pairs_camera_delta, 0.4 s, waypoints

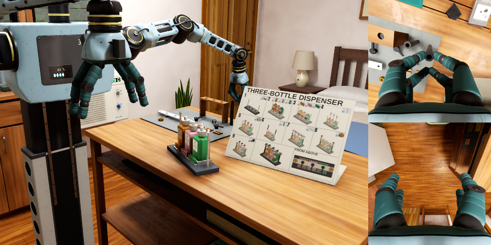R -142 -36 649, -1 95 31, 74 -20 64, 112, tips 19 -66 131, 19 66 131, -19 66 131, -19 -66 131. L 264 -117 1624, 9 89 45, 84 17 -51, 9, tips 18 11 130, 19 -13 130, -19 -6 130, -19 4 129. Base. Camera 548, 1 -95 -31

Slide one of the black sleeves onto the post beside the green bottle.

R: position x=+0 y=+0 z=+0 | L: position x=-47 y=-57 z=-148 rotation rx=-0.4 ry=-3.0 rz=-1.3 grip=-9 thumb thumb_x=+0 thumb_y=-16 thumb_z=-8 index index_x=+0 index_y=+26 index_z=-15 middle middle_x=+0 middle_y=+23 middle_z=-15 ring ring_x=+0 ring_y=-22 ring_z=-15 | base forward=+0 left=+0 turn_left=+0.0
